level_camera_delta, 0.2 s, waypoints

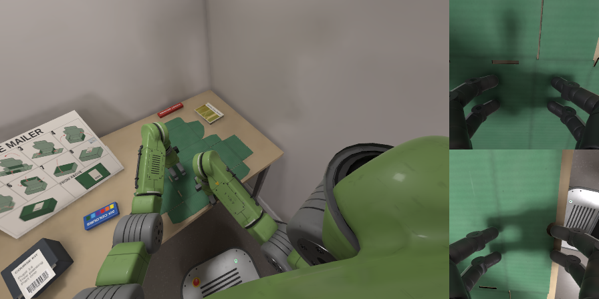R -68 706 298, -7 99 8, 60 10 -79, 64, tips 18 -39 140, 18 41 140, -18 42 140, -18 -39 140. L -226 704 406, 5 100 4, -60 0 80, 66, tips 19 41 143, 18 -41 142, -18 -41 143, -18 40 142. Base. Camera 718, 0 81 59, 100 0 0

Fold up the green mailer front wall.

R506498494507500505489t500505500i500490499m500488499r500508499 L502522496501499499508t499498500i500490504m500500500r500500500 B500500500
